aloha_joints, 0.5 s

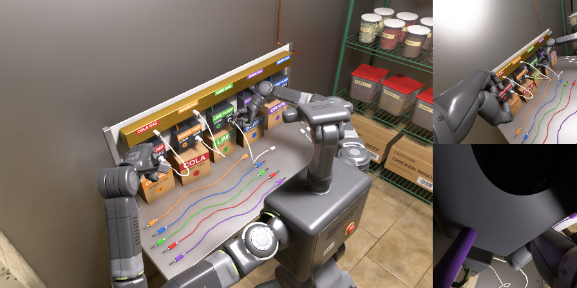R joints 88 48 -84 67 131 -69 118, 595 -199 216, 26 96 -7, -10 -5 -99, 0, tips 13 38 103, 18 59 109, 6 45 63, -10 43 56, -22 42 51. L joints 114 87 -62 110 124 -74 8, 337 309 459, 21 -43 -88, -78 47 -41, 18, tips 17 -24 106, 17 -70 108, 6 -44 74, -10 -40 66, -22 -40 59. Torso joints 310. Base. Camera -322 581 1103, 61 -46 -64, -64 -77 -6
[1.988, 1.519, -1.078, 1.920, 2.162, -1.286, 0.133, 0.19, 0.017, -0.024, 0.106, 0.017, -0.070, 0.108, 0.006, -0.044, 0.074, -0.010, -0.040, 0.066, -0.022, -0.040, 0.059, 1.533, 0.843, -1.473, 1.167, 2.291, -1.207, 2.058, 0.00, 0.013, 0.038, 0.103, 0.018, 0.059, 0.109, 0.006, 0.045, 0.063, -0.010, 0.043, 0.056, -0.022, 0.042, 0.051, 0.310, 0.000, 0.000, 0.000]

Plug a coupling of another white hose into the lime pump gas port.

[1.986, 1.516, -1.080, 1.917, 2.160, -1.285, 0.131, 0.19, 0.016, -0.024, 0.106, 0.017, -0.070, 0.108, 0.006, -0.044, 0.074, -0.010, -0.040, 0.066, -0.022, -0.040, 0.059, 1.536, 0.807, -1.464, 1.095, 2.293, -1.225, 2.026, 0.00, 0.020, 0.059, 0.090, 0.025, 0.030, 0.087, 0.006, 0.045, 0.063, -0.010, 0.043, 0.056, -0.022, 0.042, 0.051, 0.310, 0.000, 0.000, 0.000]
